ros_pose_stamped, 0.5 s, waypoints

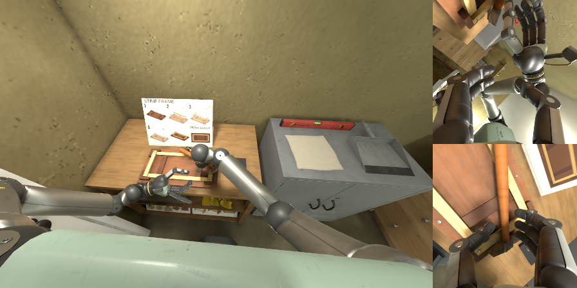R 532 106 87, 39 5 -92, 85 -41 34, 35, tips 0 -27 145, 23 25 146, 0 25 146, -23 25 146. L 397 161 159, 35 -94 4, 63 26 73, 37, tips 0 28 145, 23 -26 146, 0 -27 146, -23 -103 129. Base. Head 5 52. Camera 129 9 765, 62 5 -79, 8 -100 0
right_pose: {position: {x: 0.5324, y: 0.1057, z: 0.0866}, orientation: {x: 0.819, y: 0.537, z: 0.181, w: 0.090}}
right_gripper: {position: 0.0348}
right_thumb: {thumb_x: 0.0000, thumb_y: -0.0273, thumb_z: 0.1445}
right_index: {index_x: 0.0230, index_y: 0.0255, index_z: 0.1463}
right_middle: {middle_x: 0.0000, middle_y: 0.0253, middle_z: 0.1461}
right_ring: {ring_x: -0.0230, ring_y: 0.0254, ring_z: 0.1462}
left_pose: {position: {x: 0.3967, y: 0.1615, z: 0.1587}, orientation: {x: 0.590, y: 0.366, z: -0.144, w: 0.705}}
left_gripper: {position: 0.0368}
left_thumb: {thumb_x: 0.0000, thumb_y: 0.0280, thumb_z: 0.1450}
left_index: {index_x: 0.0230, index_y: -0.0263, index_z: 0.1464}
left_middle: {middle_x: 0.0000, middle_y: -0.0266, middle_z: 0.1465}
left_ring: {ring_x: -0.0230, ring_y: -0.1029, ring_z: 0.1288}
base: {forward: 0.0000, left: 0.0000, turn_left: 0.000}
head: {pan: 0.081, tilt: 0.901}

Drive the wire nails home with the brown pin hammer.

right_pose: {position: {x: 0.5469, y: 0.1066, z: 0.0531}, orientation: {x: 0.819, y: 0.537, z: 0.182, w: 0.089}}
right_gripper: {position: 0.0358}
right_thumb: {thumb_x: 0.0000, thumb_y: -0.0277, thumb_z: 0.1446}
right_index: {index_x: 0.0230, index_y: 0.0258, index_z: 0.1463}
right_middle: {middle_x: 0.0000, middle_y: 0.0256, middle_z: 0.1462}
right_ring: {ring_x: -0.0230, ring_y: 0.0257, ring_z: 0.1462}
left_pose: {position: {x: 0.3967, y: 0.1616, z: 0.1587}, orientation: {x: 0.590, y: 0.366, z: -0.144, w: 0.705}}
left_gripper: {position: 0.0374}
left_thumb: {thumb_x: 0.0000, thumb_y: 0.0286, thumb_z: 0.1448}
left_index: {index_x: 0.0230, index_y: -0.0267, index_z: 0.1461}
left_middle: {middle_x: 0.0000, middle_y: -0.0267, middle_z: 0.1464}
left_ring: {ring_x: -0.0230, ring_y: -0.1020, ring_z: 0.1292}
base: {forward: 0.0001, left: 0.0001, turn_left: 0.000}
